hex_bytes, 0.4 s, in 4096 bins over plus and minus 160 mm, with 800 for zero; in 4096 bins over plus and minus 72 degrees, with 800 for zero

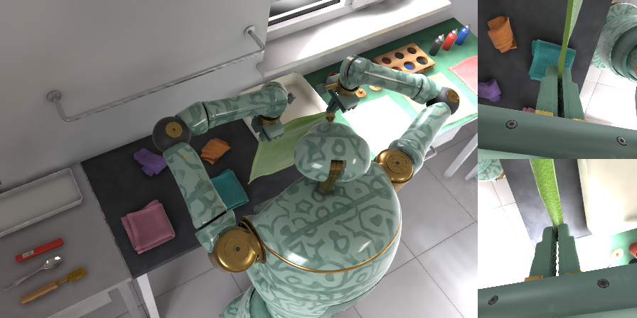R 373 1134 967, -10 99 11, -48 -14 87, 5. L 147 1121 841, 0 99 15, 47 13 -87, 3. Base. Camera 1451, 5 83 56, 100 -6 0

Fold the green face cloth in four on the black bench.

800800800800800800F02800800800800800800FFF800800800
